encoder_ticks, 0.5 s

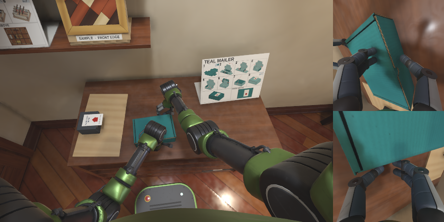R joints -15 29 48 -12 -81 -76, 594 -36 56, -5 47 -88, -3 88 47, 18, tips 0 -19 146, 12 17 147, -12 17 147. L joints -36 -3 94 1 -100 9, 424 -14 74, 46 -23 -86, -76 40 -51, 51, tips 0 34 146, 12 -34 147, -12 -33 146. Torso joints 707. Base. Camera 100 -8 956, 49 -6 -87, -11 -99 0
1873,2381,2591,1916,1122,1185,18,0,-19,146,12,17,147,-12,17,147,1641,2015,3118,2060,907,2146,51,0,34,146,12,-34,147,-12,-33,146,707,0,0,2048

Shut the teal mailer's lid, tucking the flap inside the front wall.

1873,2383,2587,1916,1123,1185,18,0,-18,146,12,17,147,-12,17,147,1641,2018,3100,2060,920,2146,49,0,35,145,12,-30,146,-12,-33,146,707,0,0,2048
